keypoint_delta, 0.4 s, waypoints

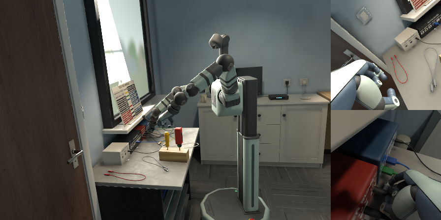R -215 701 1970, -59 81 -2, 35 28 89, 0, tips 8 34 87, 17 48 93, 6 37 53, -9 36 47. L -34 433 1269, 2 99 17, 99 0 -14, 13, tips 14 -21 91, 14 -58 92, 6 -37 62, -8 -34 56. Base. Camera 739, -2 25 97, 100 8 0

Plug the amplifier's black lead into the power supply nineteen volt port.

R499499498498498500498498500t506496502i499499497m499499506r500498505 L499500501504501498495501500t500501500i500500500m500501499r499500501 B500500500
